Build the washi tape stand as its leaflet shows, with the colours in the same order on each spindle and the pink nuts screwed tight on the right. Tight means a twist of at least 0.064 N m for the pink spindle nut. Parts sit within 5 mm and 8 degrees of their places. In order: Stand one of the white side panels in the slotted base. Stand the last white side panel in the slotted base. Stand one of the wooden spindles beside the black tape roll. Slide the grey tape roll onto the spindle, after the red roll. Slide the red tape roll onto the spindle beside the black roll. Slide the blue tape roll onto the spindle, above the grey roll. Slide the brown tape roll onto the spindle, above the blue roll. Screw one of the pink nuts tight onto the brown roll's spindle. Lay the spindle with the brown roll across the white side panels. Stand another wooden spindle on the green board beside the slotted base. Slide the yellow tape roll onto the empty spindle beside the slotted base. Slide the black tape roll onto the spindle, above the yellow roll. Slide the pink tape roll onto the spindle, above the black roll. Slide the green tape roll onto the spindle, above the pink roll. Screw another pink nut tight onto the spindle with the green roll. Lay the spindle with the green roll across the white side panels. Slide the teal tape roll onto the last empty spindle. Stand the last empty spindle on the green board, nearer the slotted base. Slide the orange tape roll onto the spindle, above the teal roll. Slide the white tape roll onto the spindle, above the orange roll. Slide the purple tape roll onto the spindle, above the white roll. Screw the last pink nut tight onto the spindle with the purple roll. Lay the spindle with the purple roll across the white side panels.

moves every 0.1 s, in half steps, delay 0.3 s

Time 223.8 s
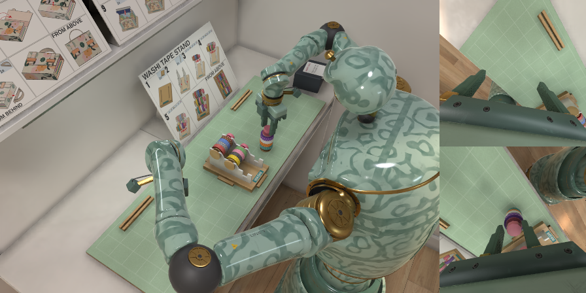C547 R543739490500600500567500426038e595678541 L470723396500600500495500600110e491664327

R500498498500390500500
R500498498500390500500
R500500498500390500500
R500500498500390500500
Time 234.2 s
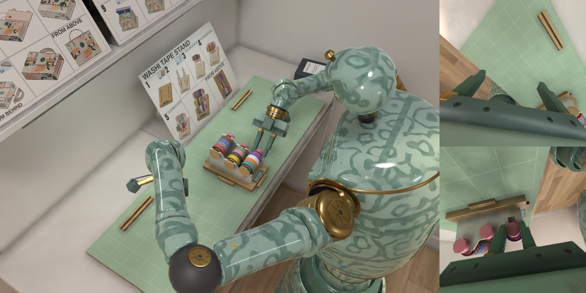C547 R534747467462570439585500447028e617718537 L470723396500600500495500600110e491664327

R500512500
hold
hold
hold
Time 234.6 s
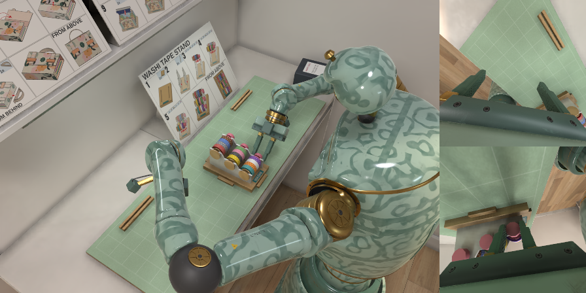C547 R534752467462570439585500447028e618720536 L470723396500600500495500600110e491664327

R500484500
R500468500
R500454498
R502450498
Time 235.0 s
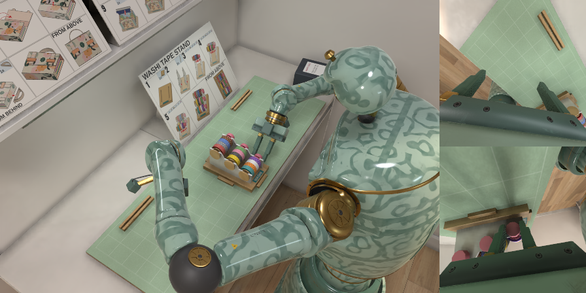C547 R534751467462570439585500447028e618719536 L470723396500600500495500600110e491664327

R502458500500500500500
R502472502
R502486502500502500500
hold
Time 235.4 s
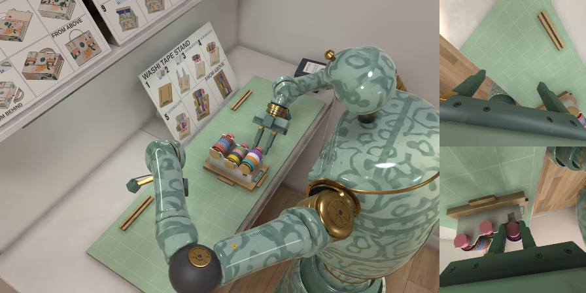C547 R534741467462570440585500447028e616716538 L470723396500600500495500600110e491664327

R500498500500500500500
hold
R500500498
R501510496
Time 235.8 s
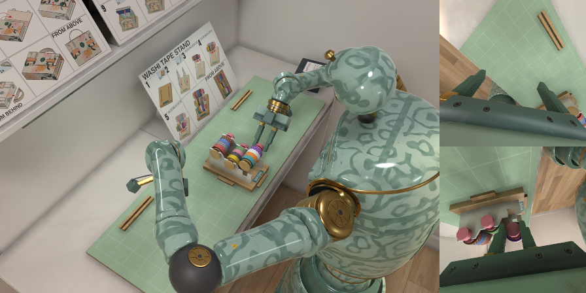C547 R534739468462571440584500447028e615715538 L470723396500600500495500600110e491664327

R501518496498498502500
R500520498
R500520500
R500520500
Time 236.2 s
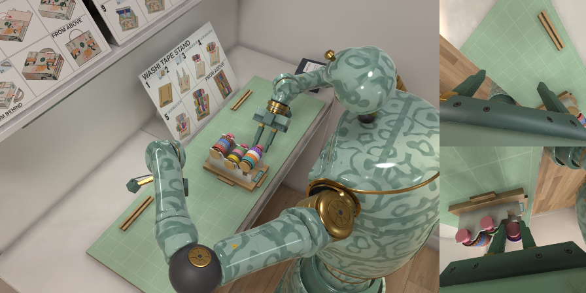C547 R534742467462570440585500447028e616716538 L470723396500600500495500600110e491664327

R500518500
R502520500
R502522498
R502524498
